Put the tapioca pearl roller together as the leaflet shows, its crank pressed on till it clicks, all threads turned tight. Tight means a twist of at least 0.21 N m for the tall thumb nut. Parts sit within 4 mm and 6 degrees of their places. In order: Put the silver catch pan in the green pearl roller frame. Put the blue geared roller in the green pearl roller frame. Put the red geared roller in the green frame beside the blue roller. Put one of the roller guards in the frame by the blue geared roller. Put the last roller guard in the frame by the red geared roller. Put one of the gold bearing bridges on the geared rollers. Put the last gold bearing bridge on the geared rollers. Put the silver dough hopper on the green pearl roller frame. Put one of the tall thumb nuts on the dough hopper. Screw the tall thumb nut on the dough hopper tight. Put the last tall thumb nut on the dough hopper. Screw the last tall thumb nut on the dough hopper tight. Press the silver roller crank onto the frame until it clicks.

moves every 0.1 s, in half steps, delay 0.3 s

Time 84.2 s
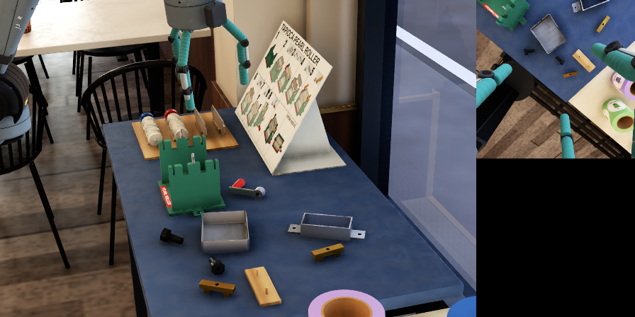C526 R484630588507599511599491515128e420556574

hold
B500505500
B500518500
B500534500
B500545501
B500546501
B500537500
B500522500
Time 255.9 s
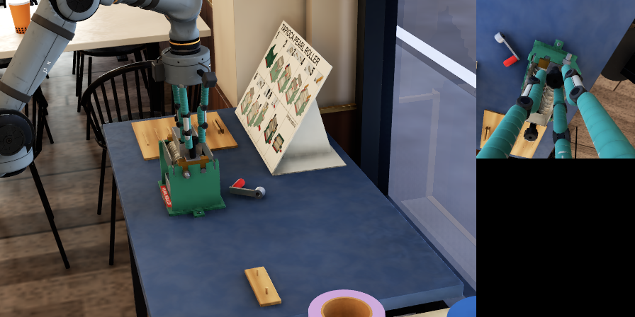C526 R472677641500600500478500402028e423589612

R498500500500610500500
R498500500500608500500
R498500500500606500500e500500500
R498500500500608500500
R498500500500610500500
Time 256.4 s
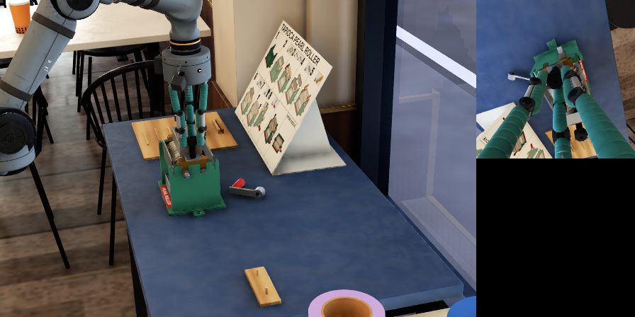C526 R472677641500600500412500453026e423589612

R498500500500608500500
R498500500500608500500
R498500500500608500500
R498500500500608500500
R498500500500608500500
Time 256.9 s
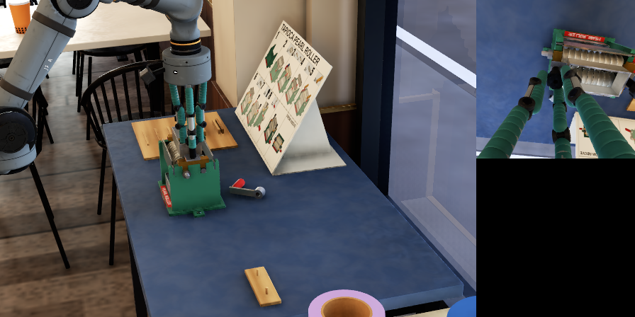C526 R472677641500600500415500552026e423588613

R498500500500608500500e500500500
R498500500498606500500
R498500500500608500500
R498500500500610500500
R498500500498608500500
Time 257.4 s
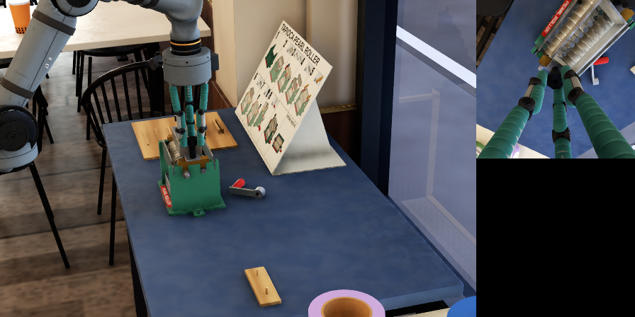C526 R472677641500600500500500600026e423588614

R498500500500608500500
R498500500500608500500
R498500500498606500500
R500500500500606500500
R500500500500608500500
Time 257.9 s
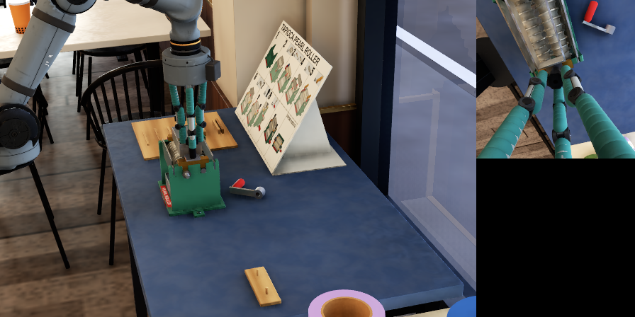C526 R472677641500600500586500550026e422587615

R500500500498608500500e500500502
R500500500498608500500
R500500500500608500500
R500500500500606500500
R500500500500598500500
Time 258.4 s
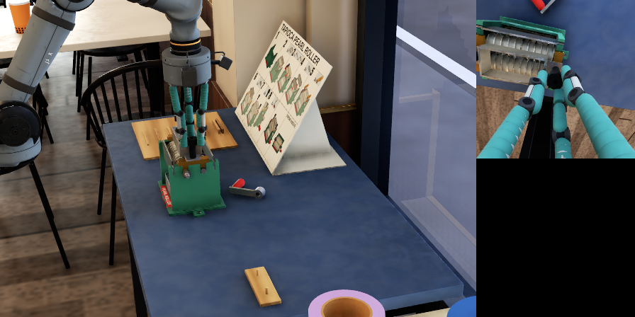C526 R472677641500600500588500452026e422586616

R500500500500564500500
hold
hold
hold
R500500500500490500510
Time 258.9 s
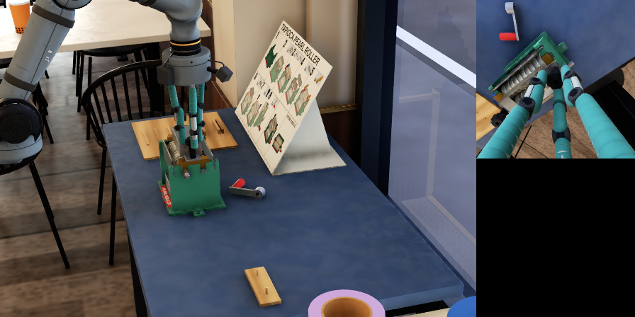C526 R472677641500600500528500404026e421585618

R500500500500476500500
R500500500500446500500
R500500500500416500500
R500500498500400500500
R500500500500398500500
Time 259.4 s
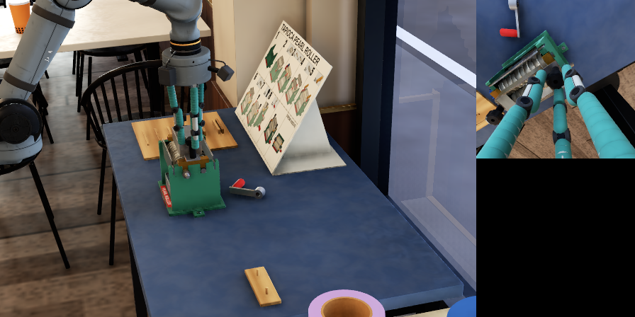C526 R472677641500600500541500409034e421585618

R500500500500398500500
R500500500500400500500
R500500500500398500500
R500500500500398500500
R500500500500398500500
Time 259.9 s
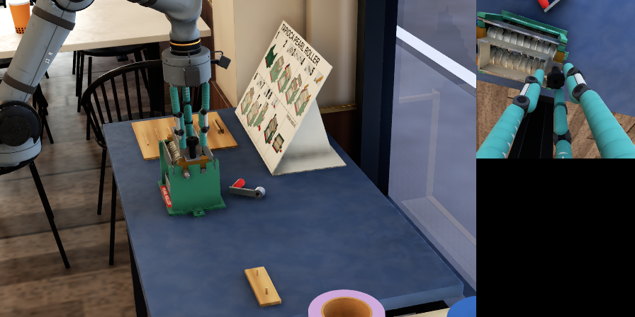C526 R472677641500600499598500479036e422586617

R500500500500400502500
R500500500500400502500
R500500500502398502500
R500500500502398500500
R500500500500408500481
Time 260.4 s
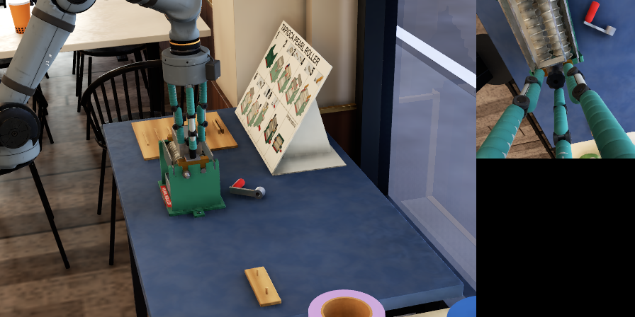C526 R472677641500600499573501569036e422586616

R498500500500444500500
R500500500500492500500e501504494
R500500500500544500500e503504496
R500500500500584500500
R498500500500602500500
